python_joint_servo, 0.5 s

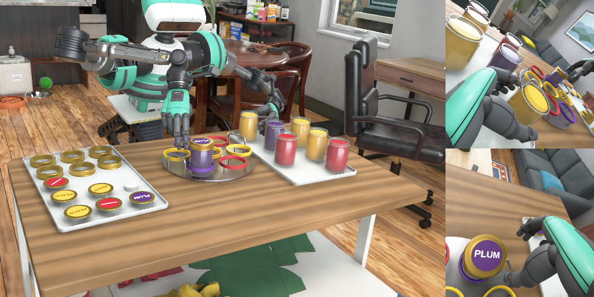R joints 142 50 -119 101 73 -79 93, 629 -266 117, 7 7 -100, 74 -67 0, 68, tips 15 6 125, 24 90 125, 6 89 125, -10 40 66, -21 39 59. L joints 21 65 -15 122 119 -27 24, 501 114 68, -10 -97 -24, -100 10 0, 83, tips 15 2 125, 21 -96 125, 4 -96 125, -13 -96 122, -27 -93 108. Torso joints 120. Base. Camera 1612 -965 580, -71 60 -37, 63 77 6
right.servo_j([2.476, 0.875, -2.074, 1.755, 1.279, -1.387, 1.627])
right.gripper.move(0.068)
right.move_thumb(0.015, 0.006, 0.125)
right.move_index(0.024, 0.090, 0.125)
right.move_middle(0.006, 0.089, 0.125)
right.move_ring(-0.010, 0.040, 0.066)
right.move_little(-0.021, 0.039, 0.059)
left.servo_j([0.365, 1.128, -0.268, 2.124, 2.076, -0.477, 0.414])
left.gripper.move(0.083)
left.move_thumb(0.015, 0.002, 0.125)
left.move_index(0.021, -0.096, 0.125)
left.move_middle(0.004, -0.096, 0.125)
left.move_ring(-0.013, -0.096, 0.122)
left.move_little(-0.027, -0.093, 0.108)
torso.move(0.120)
base.move(0.000, 0.000, 0.000)

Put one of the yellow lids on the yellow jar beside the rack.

right.servo_j([2.465, 1.137, -2.124, 1.715, 1.165, -1.355, 1.419])
right.gripper.move(0.072)
right.move_thumb(0.015, 0.003, 0.124)
right.move_index(0.024, 0.089, 0.125)
left.servo_j([0.407, 1.111, -0.344, 2.132, 2.013, -0.437, 0.449])
left.gripper.move(0.060)
left.move_thumb(0.015, -0.009, 0.125)
left.move_index(0.021, -0.082, 0.125)
left.move_middle(0.004, -0.083, 0.125)
left.move_ring(-0.013, -0.083, 0.122)
left.move_little(-0.028, -0.079, 0.109)
torso.move(0.119)
